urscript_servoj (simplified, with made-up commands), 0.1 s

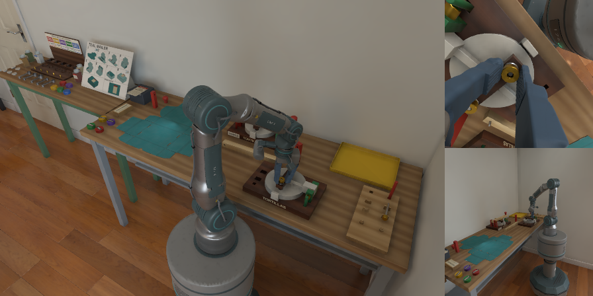R joints 18 -6 133 2 56 -55, 326 -87 105, -4 4 -100, -59 81 6, 25. Torso joints 62. Base. Camera -508 -497 987, 60 50 -62, 63 -78 -2
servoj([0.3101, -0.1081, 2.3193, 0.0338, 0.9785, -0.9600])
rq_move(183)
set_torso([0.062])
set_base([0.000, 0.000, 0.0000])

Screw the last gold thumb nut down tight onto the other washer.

servoj([0.3171, -0.1102, 2.3215, 0.0646, 0.9554, -0.5057])
rq_move(255)
